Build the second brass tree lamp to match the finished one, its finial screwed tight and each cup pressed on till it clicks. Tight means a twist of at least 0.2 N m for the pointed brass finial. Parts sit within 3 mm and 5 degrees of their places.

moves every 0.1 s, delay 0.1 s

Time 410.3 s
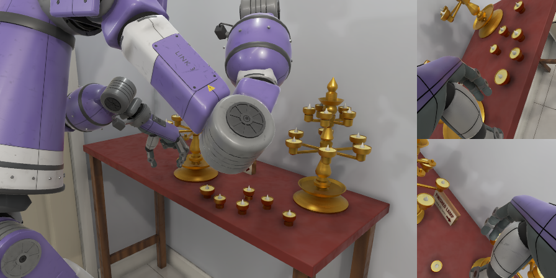C516 R532536452502600505539494592051t515513624i524580625m506580625r490540566e509533372 L474580467500597526401503489052t515487624i524420625m506419626r490460566e383554488

R519542469500515500500 L545502500503504499500e538493496
R517545469499515499500 L536501501502503499500
R514547471499515499500 L523501501501502499500
R513547473499515500500 L511500501501501499500
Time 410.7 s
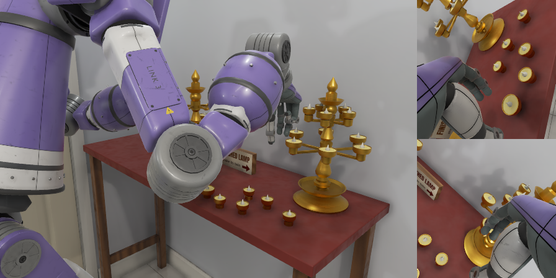C516 R540554438503600505558494581051t515513624i524580625m506580625r490540566e489542364 L492580467501596529400503495052t515487624i524420625m506419626r490460566e401551486

R511547475499515500500
R509544477500514499500
R508540480500512499500 L500500501
R506531485500509500500
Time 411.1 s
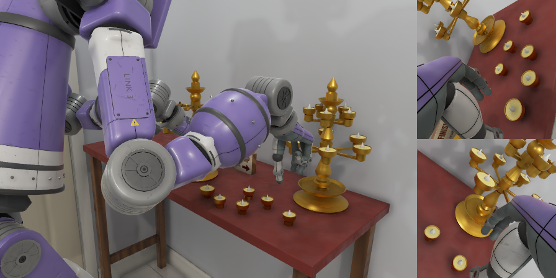C516 R545573427504600504574494567051t515513624i524580625m506580625r490540566e473547362 L493580467502595530400504495052t515487624i524420625m506419626r490460566e403551485

R504520491500506500500
R501511495
hold
hold
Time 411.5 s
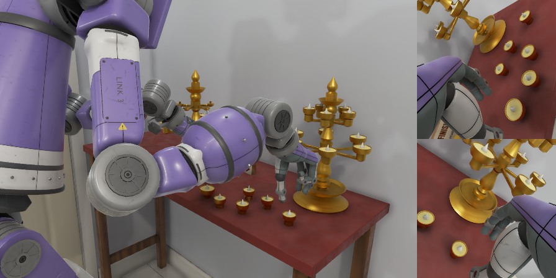C516 R546581424504600504579494561051t515513624i524580625m506580625r490540566e467548363 L493580467502595530400504495052t515487624i524420625m506419626r490460566e403551485

R500500501
R500500501500501500500 L501502500t500502500i500498500m500498500
L504509500
R500500500 L507517499
L510523500
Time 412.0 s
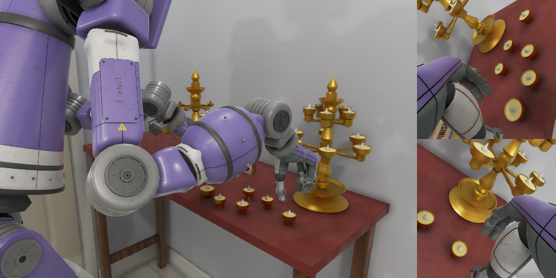C516 R546581424504600504579494561051t515513624i524580625m506580625r490540566e467549364 L495583467502595530400504495055t515488624i524418625m506418626r490460566e403551484

L511527500
L508526500
L504523500e502498502
L501518500e503495507
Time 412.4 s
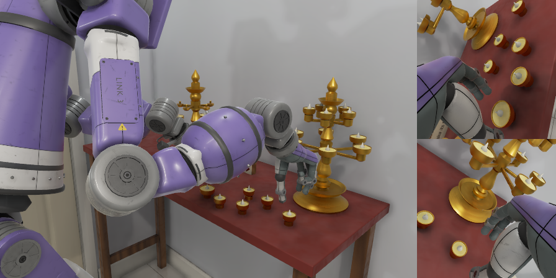C516 R546581424504600504579494561051t515513624i524580625m506580625r490540566e467549364 L498593467502595530400504495056t515488624i524418625m506418625r490460566e404552482

L500513501e502496506
L500507500
hold
hold
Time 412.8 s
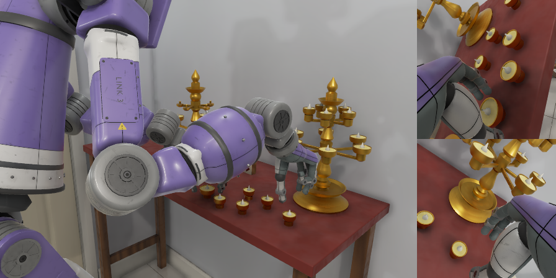C516 R546581424504600504579494561051t515513624i524580625m506580625r490540566e467548364 L499599467502595530400504495056t515488624i524418625m506418625r490460566e405550484

hold
Lt500495500i500505500m500505500
hold
Lt500495500i500505500m500505500
Lt500496500i500505500m500505500
Lt500496500i500505500m500505500
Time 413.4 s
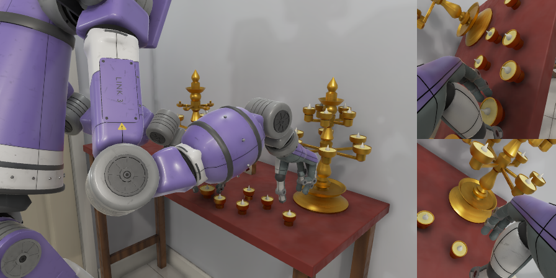C516 R546581424504600504579494561051t515513624i524580625m506580625r490540566e467548364 L499599467502595530400504495047t515484624i524422625m506422626r490460566e405550484

Lt500496500i500505500m500505500
Lt500496500i500505500m500506500
Lt500501500i500505500m500506500
Lt500495499i500503499m500503499
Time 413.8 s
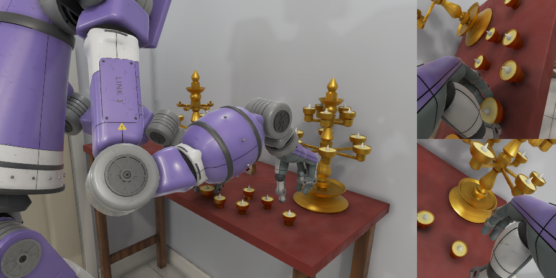C516 R546581424504600504579494561051t515513624i524580625m506580625r490540566e467548364 L499599467502595530400504495038t515481625i524428626m506428626r490460566e405550484

Lt501480496i499508498m500508497r500500498
Lt503466490i498512497m499512495r500500497
Lt504464488i498515496m499515494
Lt504464487i498518495m499518493r500500497
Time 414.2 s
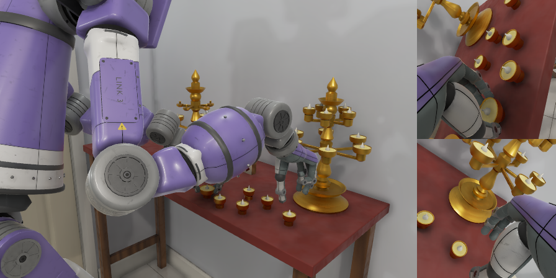C516 R546581424504600504579494561051t515513624i524580625m506580625r490540566e467548364 L499599467502595530400504495034t515478624i524429625m506429625r490460564e405550484

Lt503465488r500500497
L500498500
L500495500r500500497
L500491500
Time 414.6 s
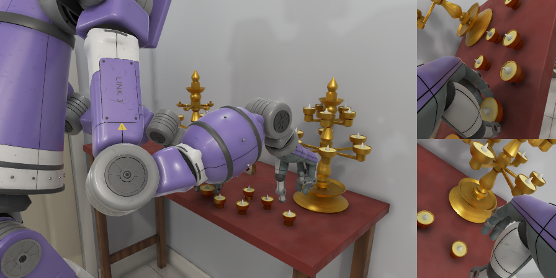C516 R546581424504600504579494561051t515513624i524580625m506580625r490540566e467548364 L499598467502595530400504495034t515478624i524430625m506429625r490460561e405550484

L500488500
L501488500r500499498
hold
hold
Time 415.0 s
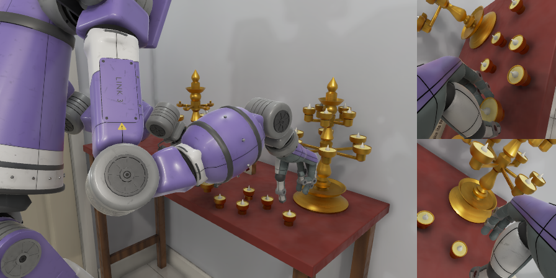C516 R546581424504600504579494561051t515513624i524580625m506580625r490540566e467548364 L499594467502595530400504495034t515478624i524430625m506429625r490459558e405550485

Lr500499498
hold
L498494500
L495485502
L491474505500499500500
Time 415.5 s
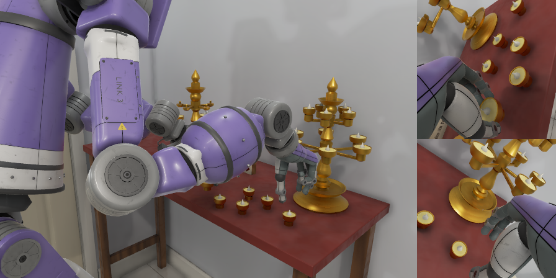C516 R546581424504600504579494561051t515513624i524580625m506580625r490540566e467548364 L498592467502595530400504495033t515478624i524430625m506429625r490458556e405550485

L488464506500497500500e498495512
L484458507500497501500
L481457509500497501500
L479458510500497501500
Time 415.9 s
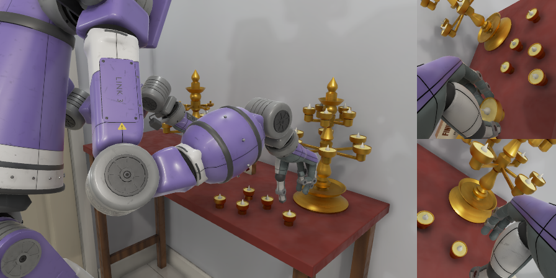C516 R546581424504600504579494561051t515513624i524580625m506580625r490540566e467548364 L492576470502595530400504492033t515478624i524430625m506430625r490458556e404548490

L477457510500497500500
L478460513500497500500e498492515
L482468517500497501500
L490479521
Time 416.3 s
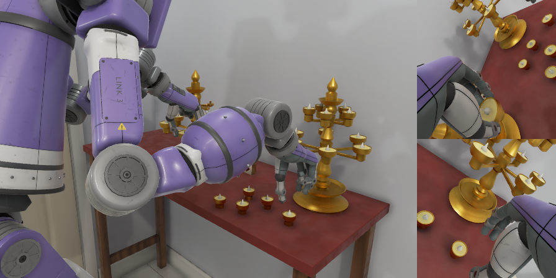C516 R546581424504600504579494561051t515513624i524580625m506580625r490540566e467548364 L483559475501595530401505488033t515478624i524430625m506430625r490458556e402546495

L499492526
L505501524
L505506518
L503506510
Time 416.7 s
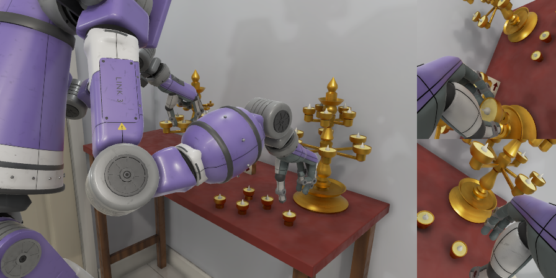C516 R546581424504600504579494561051t515513624i524580625m506580625r490540566e467548364 L483556485500595530401504487033t515478624i524430625m506430625r490458556e400543500

hold
hold
hold
L499502499
L499504499
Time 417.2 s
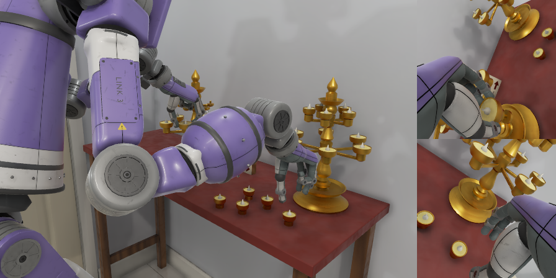C516 R546581424504600504579494561051t515513624i524580625m506580625r490540566e467548364 L483557487500595530401504487033t515478624i524430625m506430625r490458556e399543501

L500506500
L500508500
L500509500
L500509500
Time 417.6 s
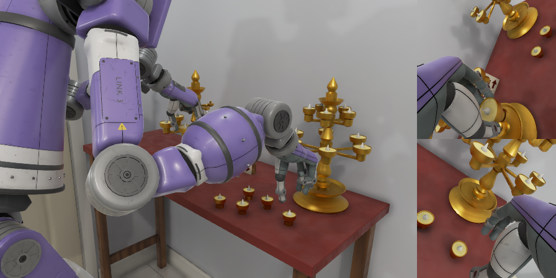C516 R546581424504600504579494561051t515513624i524580625m506580625r490540566e467548364 L483560487500595530401504487033t515478624i524430625m506430625r490458556e397544500

L500506500
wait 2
L500503500t502482496i498510498m501509497
L500502500t501500500i500500501m500501500
L500501500t500501500i500499500m500499500
